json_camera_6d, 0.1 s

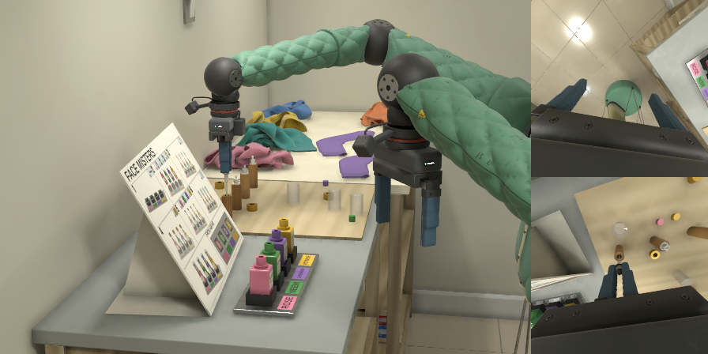R -91 -23 2037, 1 97 26, 20 -26 94, 10. L 204 71 1297, 1 97 26, -41 -23 88, 110. Camera 642, -1 -97 -26
{"right": {"position": [-0.091, -0.023, 2.037], "rotation": [-0.979, -0.041, 0.201, 0.204, -0.259, 0.944], "gripper": 0.010}, "left": {"position": [0.204, 0.071, 1.297], "rotation": [-0.912, 0.118, -0.394, -0.411, -0.230, 0.882], "gripper": 0.110}}

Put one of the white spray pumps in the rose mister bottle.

{"right": {"position": [-0.087, -0.053, 2.003], "rotation": [-0.979, -0.040, 0.201, 0.204, -0.258, 0.944], "gripper": 0.000}, "left": {"position": [0.205, 0.071, 1.296], "rotation": [-0.912, 0.118, -0.393, -0.410, -0.230, 0.882], "gripper": 0.110}}
